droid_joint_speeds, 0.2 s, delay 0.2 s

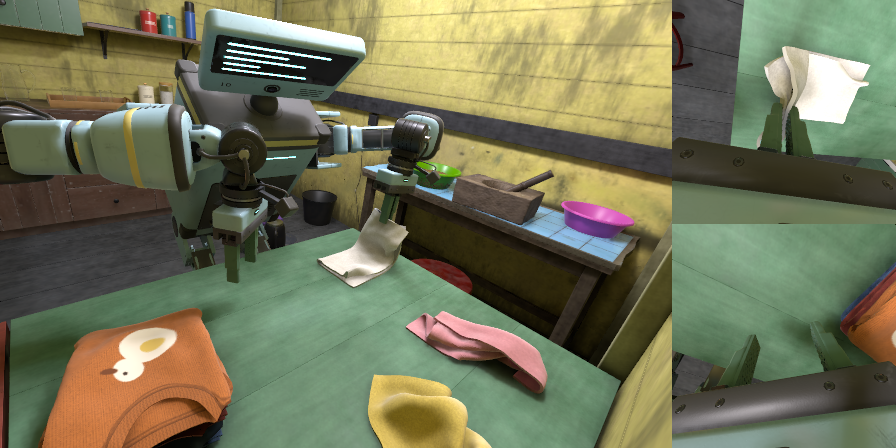R joints 140 49 -93 115 102 -93 27, 470 -212 881, 1 0 -100, 64 -77 0, 61. L joints 139 49 -89 117 105 -87 70, 462 181 894, 1 -15 -99, 3 -99 15, 6. Torso joints 272. Base. Camera 934 -439 1203, -66 63 -41, 65 75 12

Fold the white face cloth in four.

[0.00, 0.00, 0.00, 0.00, 0.00, 0.00, 0.00, 0.45, 0.11, -0.55, -0.11, -0.20, -0.03, -0.28, 0.32, 0.95, 0.000, 0.000, 0.000, 0.00]
